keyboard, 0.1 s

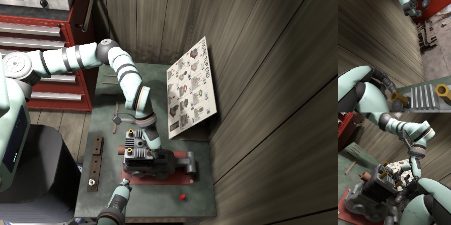R -39 716 145, 7 98 20, 35 -21 91, 14, tips 14 20 91, 14 58 92, 6 36 62. L 38 748 300, 3 100 -3, -59 4 81, 2, tips 14 -28 90, 17 -49 92, 5 -37 55. Base. Camera 1797, 11 85 52, 99 -13 0

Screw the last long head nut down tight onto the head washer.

R> x1 L> e12 x2
